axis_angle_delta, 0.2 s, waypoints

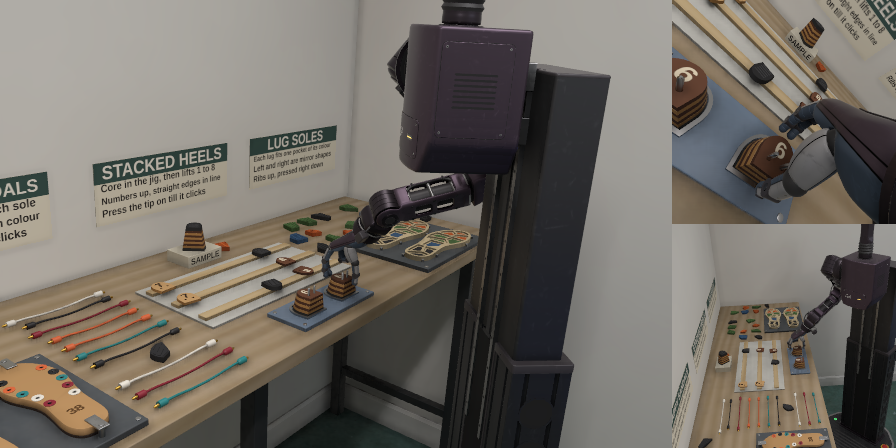R 170 -312 53, 0 0 -100, 73 -68 0, 61, tips 13 2 105, 20 76 105, 5 76 106, -8 34 51, -18 33 47. Base. Camera 362 1028 601, -12 -95 -30, -99 11 5

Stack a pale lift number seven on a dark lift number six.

position: 0.0 0.0 0.3; gripper: 6.0; thumb: 0.0 0.1 0.0; index: 0.0 0.0 0.0; middle: 0.0 0.0 0.0; ring: 0.0 0.1 0.3; little: 0.1 -0.1 0.2
base: 0.0 0.0 0.0
